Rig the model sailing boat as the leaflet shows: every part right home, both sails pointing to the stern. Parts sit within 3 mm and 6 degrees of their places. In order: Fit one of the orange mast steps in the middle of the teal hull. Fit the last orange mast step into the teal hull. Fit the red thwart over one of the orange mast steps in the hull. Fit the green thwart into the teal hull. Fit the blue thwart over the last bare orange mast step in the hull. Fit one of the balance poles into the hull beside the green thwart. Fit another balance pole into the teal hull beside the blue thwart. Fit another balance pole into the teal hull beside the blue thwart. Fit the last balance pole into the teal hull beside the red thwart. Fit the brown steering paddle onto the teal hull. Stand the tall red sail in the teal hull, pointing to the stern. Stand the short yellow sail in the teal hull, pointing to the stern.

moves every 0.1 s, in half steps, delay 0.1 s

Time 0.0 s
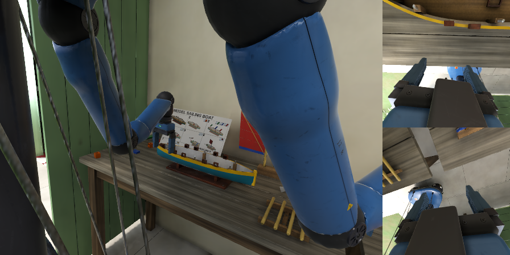C515 R632596360500600500576500435094e561557329 L473596490500600500576500435094e447561419

hold
R500490500
R500472500501500497500
R501448502507500486500
R500424504513500473500
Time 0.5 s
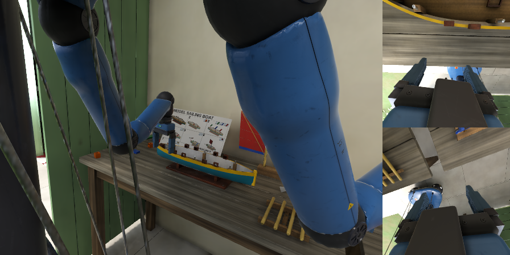C515 R632591360502600501576499435094e561556329 L474596490500600500576500435094e447561419

R481444506512500476500
R456494508
R437534489500500500500
R430550462497500503500
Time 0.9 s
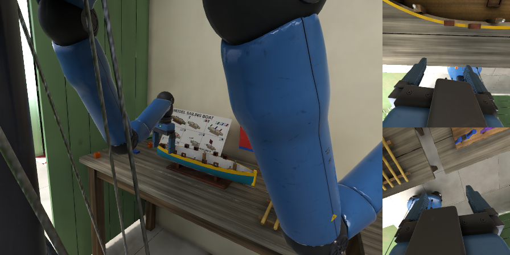C515 R626584361516599507575493435094e554561327 L473596490500600500576500435094e447561419

R429548443497500503500
R434538434 L499498498
R446526444499500503500
R462516462
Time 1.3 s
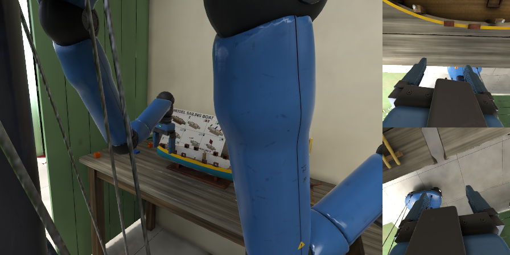C515 R611594349514599506575493435094e538569318 L474596490500600500576500435094e447561419

R480510478
hold
R500500500
hold
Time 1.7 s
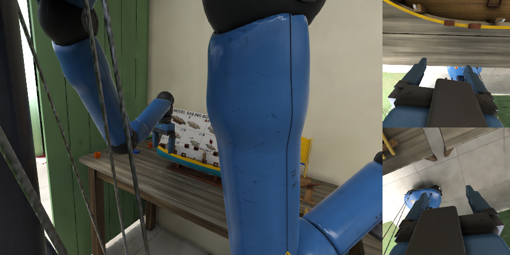C515 R607596345513599505576493435094e532570315 L473596490500600500576500435094e447561419

hold
B502502499
B506509498
B512518496
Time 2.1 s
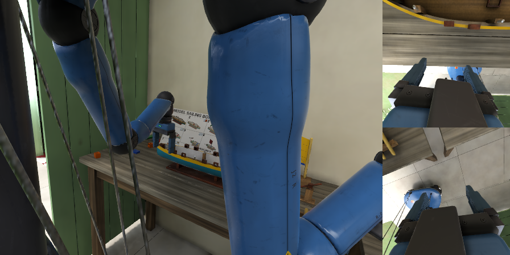C515 R607595345513599505575494435094e532570315 L474595491500600500576500435094e447561419

B518526493
B523533491
B527539490
B531544489
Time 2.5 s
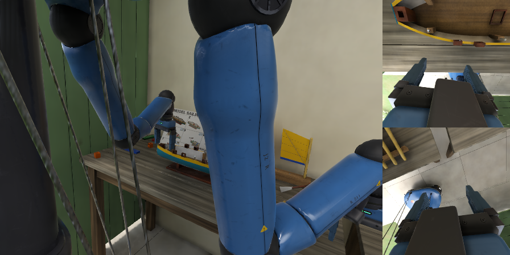C515 R604596357513599505574494433094e528570326 L473595505500600500574500433094e446561432

B533547488
B534549488
B534549488
B534547488
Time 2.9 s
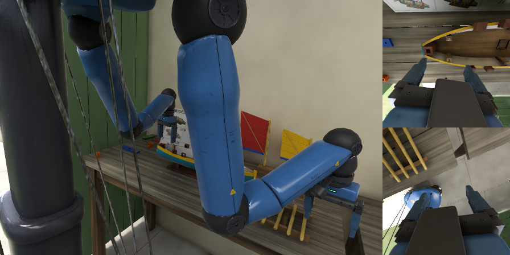C515 R598595377513599504571493430094e522570348 L474596530500600500572500431094e443561456

B532544488
B528540489
B523535491
B519527493
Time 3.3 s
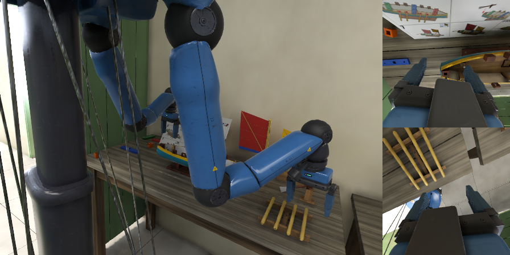C515 R594596395514599504569493428094e517570369 L475596552500600500569500428094e442561481

B514519495
B507510498
hold
hold
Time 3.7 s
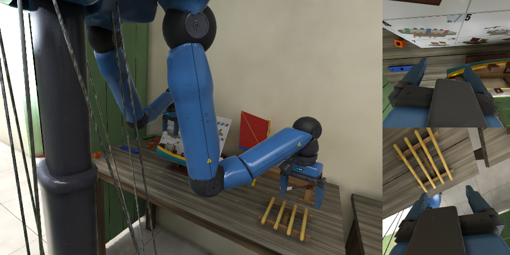C515 R593595402514599503568493427094e515570379 L475596561500600499569500427094e442561491

hold
hold
hold
hold
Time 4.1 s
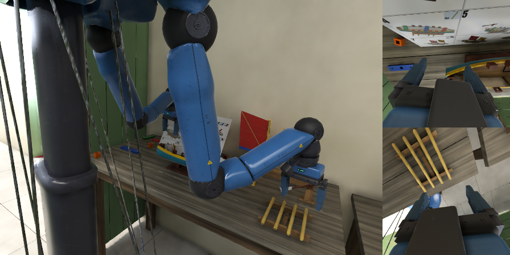C515 R593595401514599504568494427094e515570379 L476595559500600500569500427094e442561491

hold
hold
hold
L492504506502500499460
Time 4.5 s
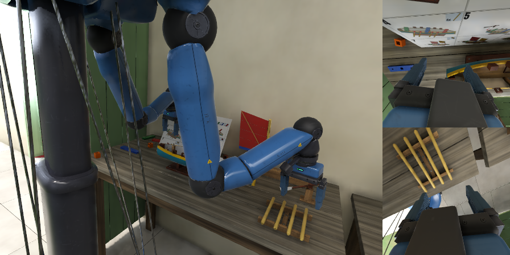C515 R593595401514599504568493427094e515570379 L475596560500600500569500427094e442561491

L480512519503500497460
L464522534505502496460
L452528546504502494462
L442534554506502493500
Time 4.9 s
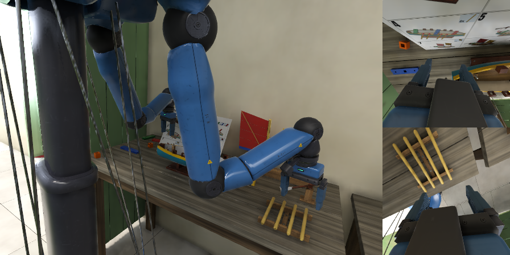C515 R593596401514599504568493427094e515570379 L470599565502600502568500427063e440561492

L438536560510502492500
L437536561510504492500
L434538560508504492500
L434540560508502492500
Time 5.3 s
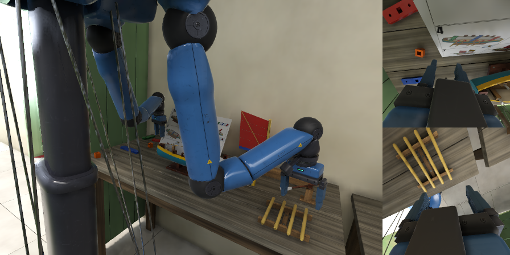C515 R593595401514599504568493427094e515570379 L457607578509599507566500425046e434560496

L438542560508502494500
L446544553508502494500
L457546542508502492500
L474540526
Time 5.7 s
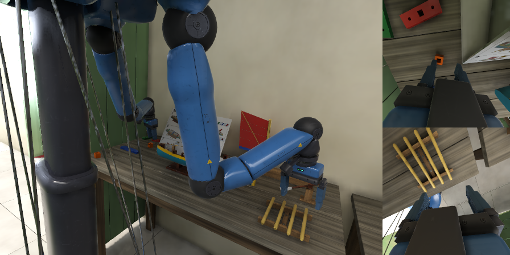C515 R593595401514599504568493427094e515570379 L444617591514598512565500424046e429556503

L489530511504500498500
L497514503
hold
L499500498
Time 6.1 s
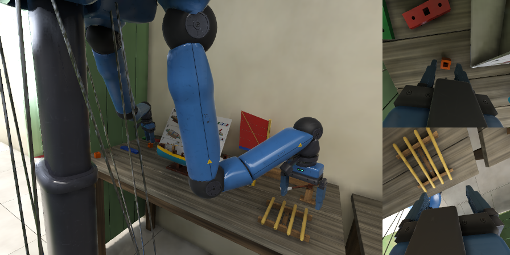C515 R593595401514599504568493427094e515570379 L442623593516598514565500424046e427554506

hold
L500502500
L501514502
L500526500498502501500
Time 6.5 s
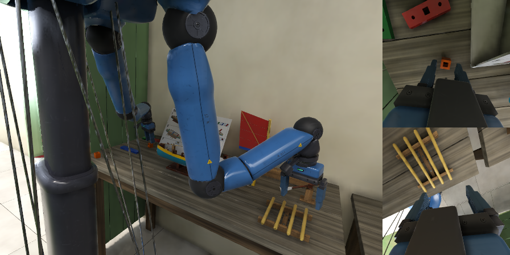C515 R593595401514599504568493427094e515570379 L442623593516598514565500424046e427555506

L500530500
L500528500
L500516500
hold
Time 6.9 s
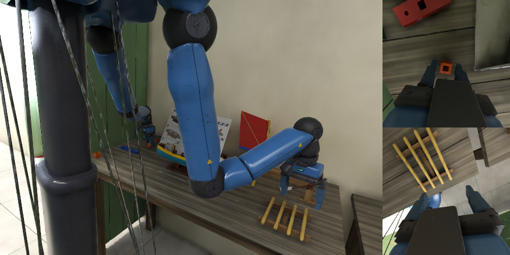C515 R593595401514599504568493427094e515570379 L442630593516598513564500423046e427553508

hold
L499500498500500500460
L500500500500500500460
L500500500500500500460
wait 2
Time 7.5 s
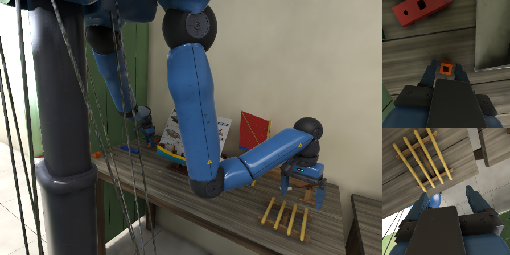C515 R593595401514599504568493427094e515570379 L442630593516598513564500423046e427553508

L500498500500500500468
hold
hold
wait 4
L500484500
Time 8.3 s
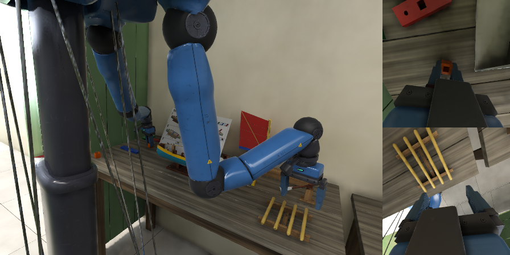C515 R593595401514599504568493427094e515570379 L442630593516598513564500423026e427553508

L501464497
L506444493500496500500
L512430486500494500500
L526428470500492500500
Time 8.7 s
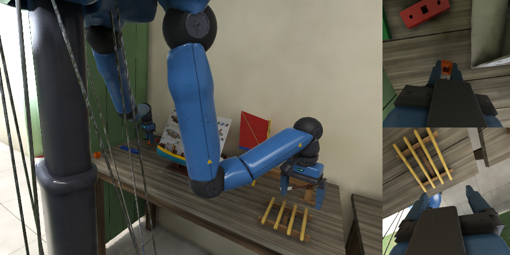C515 R593595401514599504568493427094e515570379 L442623593516598513565500424026e427555506

L543434452500492500500
L556444438500492500500
L565452427498494501500
L570458423497494499500
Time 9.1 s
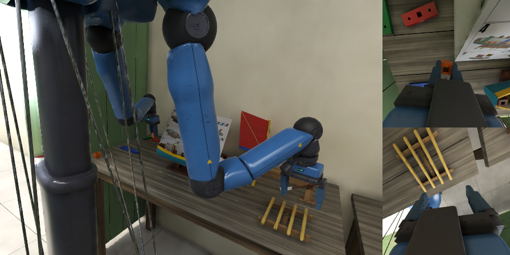C515 R593595401514599504568493427094e515570379 L450608583515598515570501428026e430561496

L572462422497492499500
L571464421499492498500
L571466421500494500500
L571468421498494501500
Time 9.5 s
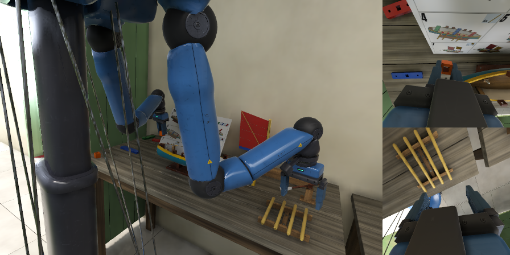C515 R593595401514599504568493427094e515570379 L465599566514598516574500432026e433566484

L573472420497492499500
L575480419499492498500
L576484418500492500500
L576488418498492501500
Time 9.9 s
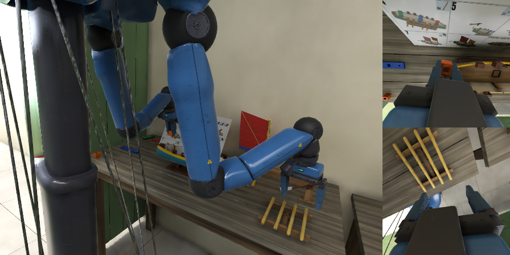C515 R593595401514599504568493427094e515570379 L481593548513598516577501437026e436568475

L575494419497492499500
L577498420499494498500
L577500420499494498500
L576502418499494498500
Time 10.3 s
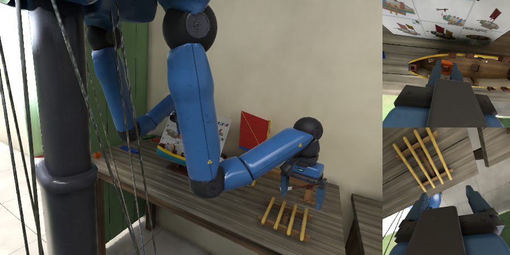C515 R593595401514599504568493427094e515570379 L497591530512598517581501441026e440569469

L575506419498494501500
L570514428498492501500
L559526439499492498500
L538540460
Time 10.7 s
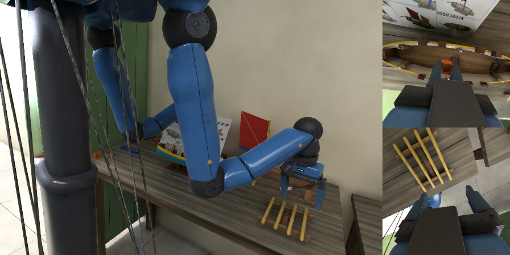C515 R593595401514599504568493427094e515570379 L513593513510598517584501446026e445569465

L518552482
L506558493
L500560500
L498552501
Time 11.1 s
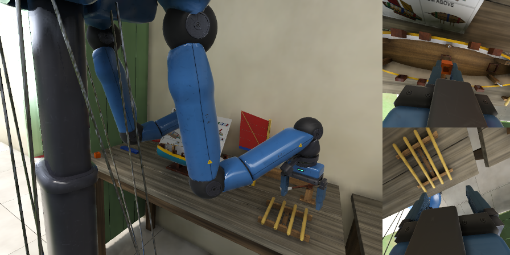C515 R593595401514599504568493427094e515570379 L519604507510598517585500448026e444569463

L500540500
L500520500
hold
hold
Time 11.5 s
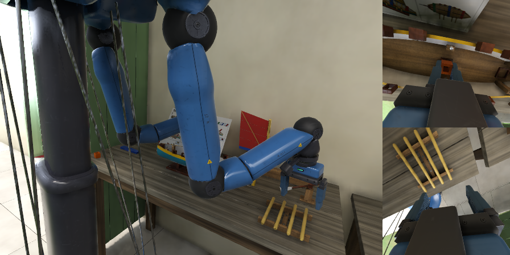C515 R593595401514599504568493427094e515570379 L518613507511598517585500448025e442570462

hold
hold
L499506498
L499514498499500503500
L499516498
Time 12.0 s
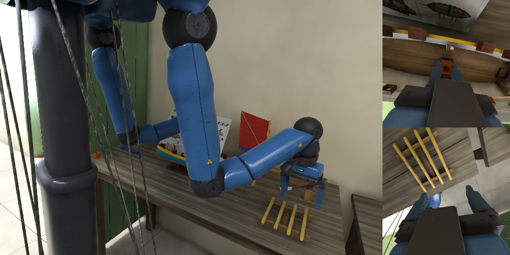C515 R593595401514599504568493427094e515570379 L518613507510598517585500448025e442570462

L499512498
L499508498
L500502500
hold
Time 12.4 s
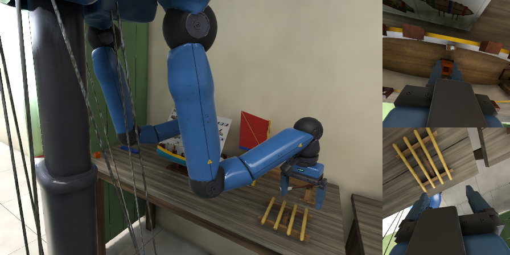C515 R593595401514599504568493427094e515570379 L518616506510598517585501448025e442570462

hold
L500498500500500500514
L500498500500500500513
L500500500
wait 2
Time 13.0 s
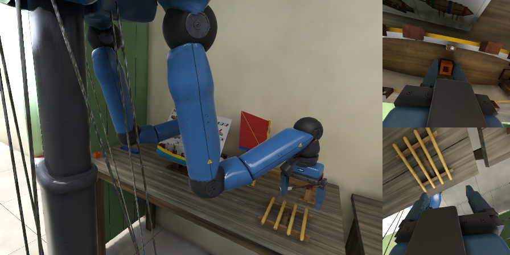C515 R593595401514599504568493427094e515570379 L518616507510598517585501447038e442570462

hold
L500490500
L500474500
L499454498498502501500
L499434498
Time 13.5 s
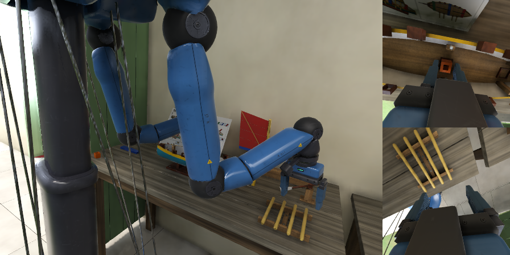C515 R593595401514599504568493427094e515570379 L518612506510598517585501447038e442570462

L488424503496504502508
L469426509497506503500
L443444515499506503500
L417468519499504498500
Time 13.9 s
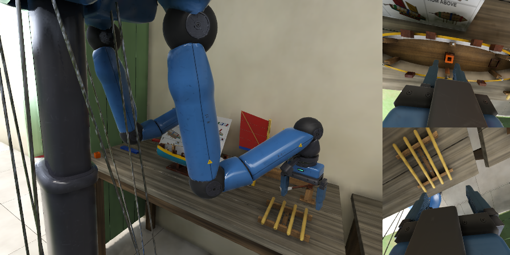C515 R593596401514599504568493427094e515570379 L514596508509598515583501444041e444569464

L400486524499504498500
L392496528502504499500
L394502527502504499500
L393506525501504502500
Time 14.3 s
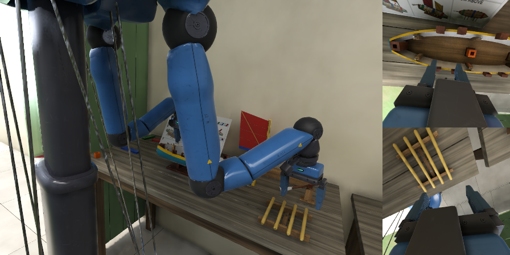C515 R593595401514599504568493427094e515570379 L492593514512598515581499442046e433571460

L393510525500504504500
L393514525500504506500
L393516523499504507500
L392518521496504506500
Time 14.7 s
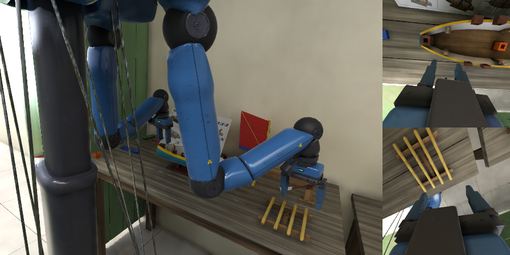C515 R593596401514599504568493427094e515570379 L469595519510599514579501439046e423572453

L394522520494504507500
L393526519492504508500
L393528519492504508500
L396528520494504507500
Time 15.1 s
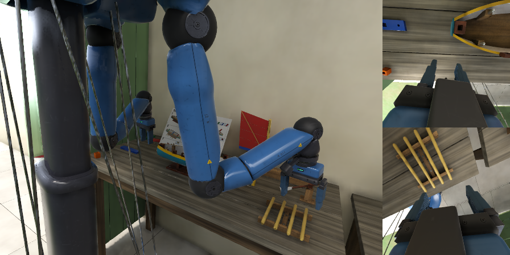C515 R593595401514599504568493427094e515570379 L446600524507599508577500436046e422572448

L396528520494504507500
L394526520495504504500
L394526520497504503500
L394526520498504505500
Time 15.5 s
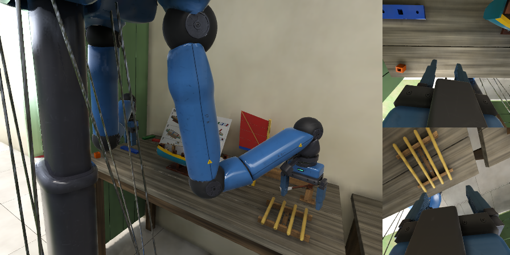C515 R593595401514599504568493427094e515570379 L423606529504600504575500434046e423572450

L394528520498506505500
L394526522497506503500
L394526520497504503500
L394528520498504505500
